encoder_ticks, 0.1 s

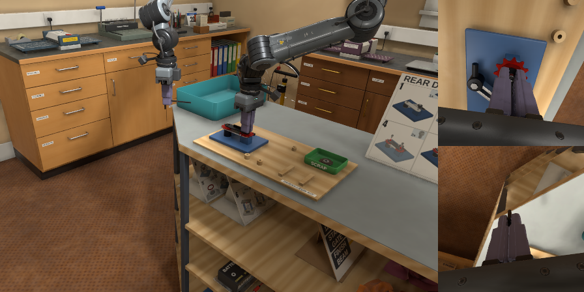R joints 51 31 -77 67 -67 -26 -4, 490 -225 992, 0 0 -100, -85 -52 0, 4. L joints 34 13 -69 69 -66 -50 32, 380 42 940, 0 0 -100, 100 -3 0, 9. Torso joints 728. Base. Camera 1254 641 1409, -69 -56 -46, -65 76 4
2627,2399,1167,2811,1285,1752,1998,4,2436,2194,1262,2832,1299,1483,2414,9,728,0,0,2048

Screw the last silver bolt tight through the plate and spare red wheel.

2627,2399,1167,2812,1284,1752,1998,0,2495,2199,1162,2835,1309,1554,2153,4,728,0,0,2048
